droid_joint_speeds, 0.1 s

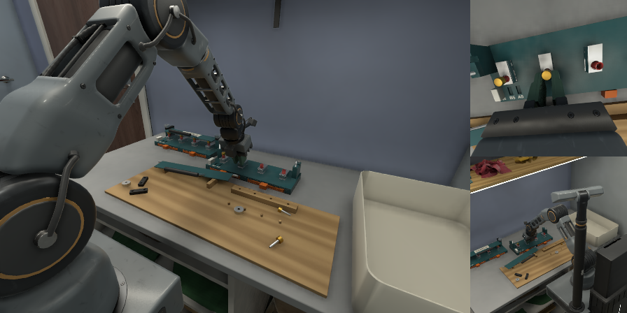R joints -2 40 95 -5 21 9, 631 11 59, 42 -2 -91, -5 -100 0, 14. Torso joints 439. Base. Camera 11 -287 377, 81 42 -41, 46 -89 1

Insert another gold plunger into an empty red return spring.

[0.00, 0.03, -0.01, -0.01, -0.02, 0.01, 0.90, 0.000, 0.000, 0.000, 0.00]
